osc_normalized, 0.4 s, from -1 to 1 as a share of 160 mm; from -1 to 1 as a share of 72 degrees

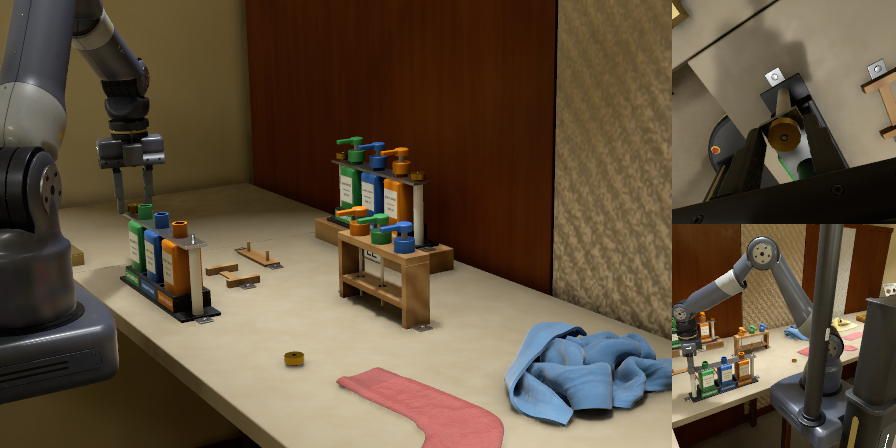R 361 393 135, 0 0 -100, 98 -22 0, 37. Base. Camera -243 -1394 549, 48 85 -24, 87 -50 -3

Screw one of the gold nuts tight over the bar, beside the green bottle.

[0.000, -0.002, 0.003, -0.002, 0.001, 0.645, 0.32, 0.000, 0.000, 0.000]
